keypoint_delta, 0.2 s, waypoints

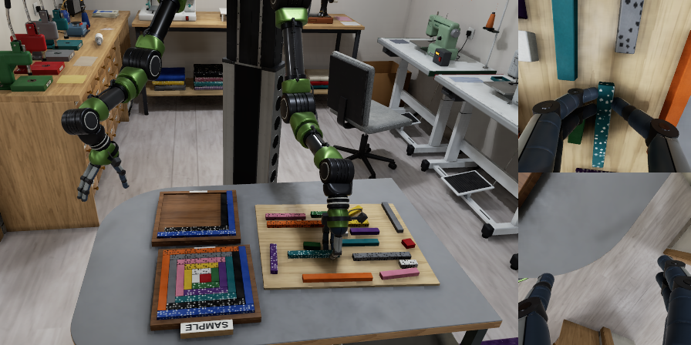R -444 731 1062, -7 98 -19, -62 -19 -76, 126, tips 0 -75 146, 12 74 147, -12 74 147. L 243 801 894, 0 100 0, 8 0 -100, 15, tips 0 17 145, 12 -16 147, -12 -16 147. Base. Camera 828, 2 52 85, 100 -4 0

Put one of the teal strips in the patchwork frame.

R500500501500500499500500499 L490480500499500514501500486t500492497i500506498m500507498 B500501499
